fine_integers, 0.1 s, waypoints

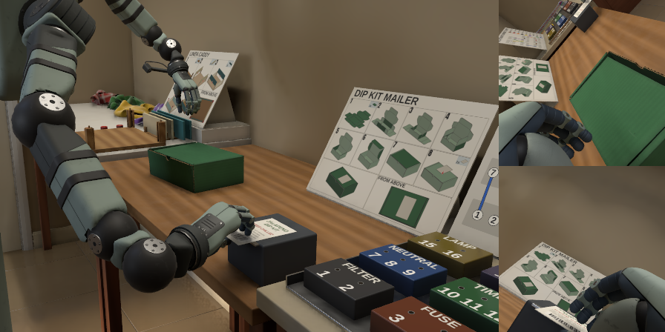R 199 -607 882, 72 40 -57, 64 -6 76, 19, tips 13 24 104, 17 56 105, 3 55 105, -11 54 102. L 512 92 978, -1 1 -100, -4 100 1, 35, tips 13 -15 105, 18 -63 106, 4 -63 105, -10 -64 102. Base. Camera -253 -1259 1198, 58 78 -25, 80 -60 0
19906,-60664,88223,16688,19109,12567,1889,1302,2425,10415,1721,5638,10505,350,5510,10512,-1068,5359,10186,51200,9193,97799,643,-31345,-97,3520,1268,-1530,10481,1750,-6285,10555,364,-6336,10495,-1021,-6411,10231,0,0,0

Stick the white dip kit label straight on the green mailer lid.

19900,-60650,88228,16688,19109,12568,807,1306,2810,10417,1720,5001,10507,351,4710,10515,-1068,4696,10211,51257,9152,97846,710,-31336,-79,3534,1281,-1496,10485,1748,-6305,10558,365,-6313,10454,-1023,-6392,10228,-8,21,-3
